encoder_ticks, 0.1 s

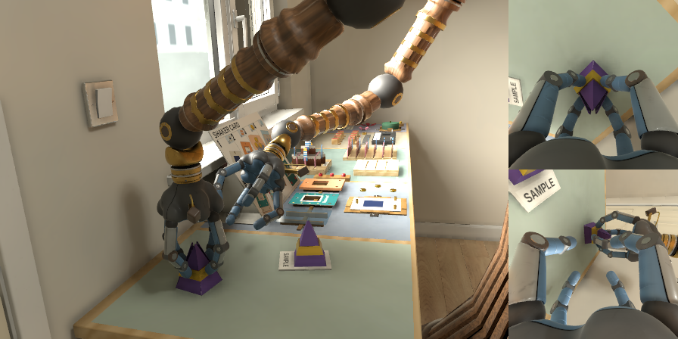R joints 18 30 -75 75 69 -30 -1, 659 273 107, 26 84 -47, 78 11 62, 90, tips 0 -55 179, 55 0 179, 0 55 179, -55 0 179. L joints 53 70 -113 71 77 -62 -82, 708 432 47, 0 -1 -100, 30 95 -1, 45, tips 0 32 178, 33 0 178, 0 -33 178, -33 0 179. Torso joints 484. Base. Camera 355 1177 444, 27 -93 -25, -96 -26 -7
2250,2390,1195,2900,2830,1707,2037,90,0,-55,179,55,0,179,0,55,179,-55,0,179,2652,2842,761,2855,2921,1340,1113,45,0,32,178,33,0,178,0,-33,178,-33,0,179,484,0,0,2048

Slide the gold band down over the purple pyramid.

2249,2391,1195,2900,2831,1708,2036,90,0,-55,179,56,0,179,0,55,179,-54,0,178,2650,2839,761,2849,2919,1342,1110,31,0,28,177,26,0,176,0,-27,176,-26,0,176,484,0,0,2048
